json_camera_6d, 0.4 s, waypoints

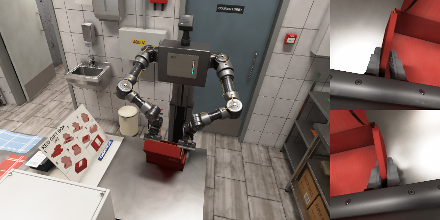R -98 277 1378, -18 98 4, -96 -19 21, 9. L 120 317 1333, -17 98 4, -96 -18 20, 18. Base. Camera 1930, 4 -82 -57
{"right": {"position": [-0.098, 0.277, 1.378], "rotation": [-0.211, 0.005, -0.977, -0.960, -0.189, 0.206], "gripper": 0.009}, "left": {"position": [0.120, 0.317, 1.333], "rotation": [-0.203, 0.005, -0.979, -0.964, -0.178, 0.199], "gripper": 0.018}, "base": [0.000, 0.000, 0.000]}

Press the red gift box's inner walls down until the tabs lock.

{"right": {"position": [-0.097, 0.276, 1.378], "rotation": [-0.205, 0.006, -0.979, -0.963, -0.183, 0.200], "gripper": 0.000}, "left": {"position": [0.126, 0.319, 1.331], "rotation": [-0.205, 0.001, -0.979, -0.964, -0.176, 0.202], "gripper": 0.018}, "base": [0.000, 0.000, 0.000]}
